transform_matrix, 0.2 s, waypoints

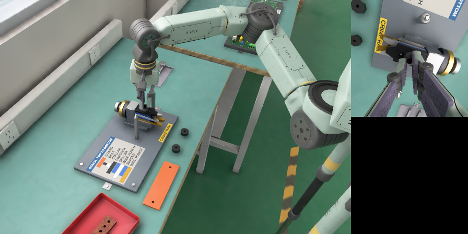R 734 54 122, 0 0 -100, 91 40 0, 8. Base. Camera 344 685 806, 28 -64 -71, -89 -46 6
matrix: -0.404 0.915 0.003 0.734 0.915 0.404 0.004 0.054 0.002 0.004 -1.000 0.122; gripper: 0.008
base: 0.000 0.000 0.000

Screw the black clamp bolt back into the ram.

matrix: 0.124 0.992 0.004 0.731 0.992 -0.124 0.001 0.053 0.002 0.004 -1.000 0.121; gripper: 0.006
